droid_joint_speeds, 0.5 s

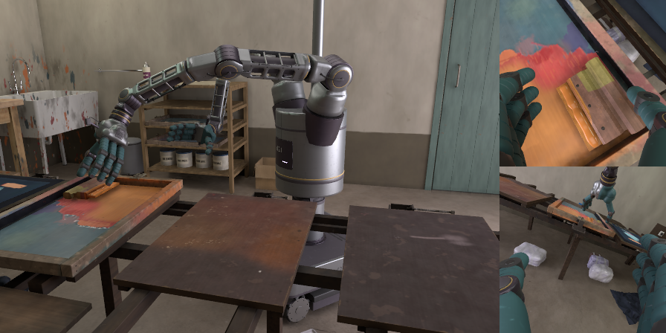R joints 82 56 13 105 57 72 -106, 477 -451 75, 74 67 -7, 64 -66 39, 202, tips 0 -119 232, 37 116 235, 0 116 235, -37 116 235. L joints -12 83 22 45 91 -56 -16, 1036 -68 91, 57 26 -78, 26 -96 -13, 169, tips 0 100 232, 37 -98 234, 0 -98 234, -37 -98 234. Torso joints 13. Camera 1210 1551 548, -46 -84 -28, -87 49 -1

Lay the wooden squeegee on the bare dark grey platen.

[0.00, 0.00, 0.00, 0.00, 0.00, 0.00, 0.00, 0.00, 0.000, 0.000, 0.000, 0.000, 0.000, 0.000, 0.000, 0.000, 0.000, 0.000, 0.000, 0.000, 0.01, 0.20, 0.02, -0.31, 0.03, 0.03, -0.16, 0.16, 0.000, 0.000, 0.000, 0.000, 0.000, 0.000, 0.000, 0.000, 0.000, 0.000, 0.000, 0.000, 0.000]
